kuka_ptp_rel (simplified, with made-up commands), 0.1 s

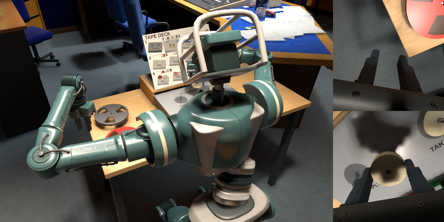R joints 98 44 -89 92 -84 97 73, 495 -217 148, 0 0 -100, -41 -91 1, 53. L joints 83 84 -63 115 -81 108 -8, 350 400 178, 0 0 -100, -65 -76 0, 32. Torso joints 269. Base. Camera -525 433 838, 74 -34 -59, -43 -90 -2

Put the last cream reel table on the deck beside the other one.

R: GRIP(43.3)
SET_base({forward 0.3, left 14.2, turn_left -0.02})
